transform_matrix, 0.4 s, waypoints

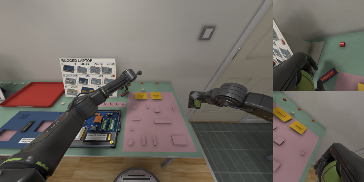R 431 -307 908, -1 1 -100, 100 -1 -1, 0, tips 21 44 80, 17 46 124, 6 43 75, -10 41 66, -23 39 59. L 656 99 826, -2 1 -100, -73 -68 0, 15, tips 17 -25 106, 17 -67 107, 6 -43 73, -10 -40 65, -21 -39 59. Base. Head 0 42. Camera 106 -3 1321, 74 0 -67, 0 -100 0
right matrix: 0.012 1.000 -0.008 0.431 1.000 -0.012 0.006 -0.307 0.005 -0.008 -1.000 0.908; gripper: 0.000; thumb: 0.021 0.044 0.080; index: 0.017 0.046 0.124; middle: 0.006 0.043 0.075; ring: -0.010 0.041 0.066; little: -0.023 0.039 0.059
left matrix: 0.684 -0.729 -0.015 0.656 -0.729 -0.684 0.013 0.099 -0.020 0.002 -1.000 0.826; gripper: 0.015; thumb: 0.017 -0.025 0.106; index: 0.017 -0.067 0.107; middle: 0.006 -0.043 0.073; ring: -0.010 -0.040 0.065; little: -0.021 -0.039 0.059
base: 0.000 0.000 0.000
head: 0.000 0.734

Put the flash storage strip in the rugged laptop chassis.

right matrix: 0.012 1.000 -0.007 0.431 1.000 -0.012 0.006 -0.306 0.005 -0.008 -1.000 0.908; thumb: 0.021 0.044 0.081; index: 0.017 0.049 0.125; middle: 0.006 0.044 0.075; ring: -0.010 0.040 0.067; little: -0.022 0.038 0.060
left matrix: 0.703 -0.711 -0.003 0.663 -0.711 -0.703 0.010 0.101 -0.010 -0.005 -1.000 0.812; gripper: 0.016; index: 0.016 -0.069 0.108; middle: 0.006 -0.044 0.075; ring: -0.010 -0.040 0.066
base: -0.001 0.000 0.001
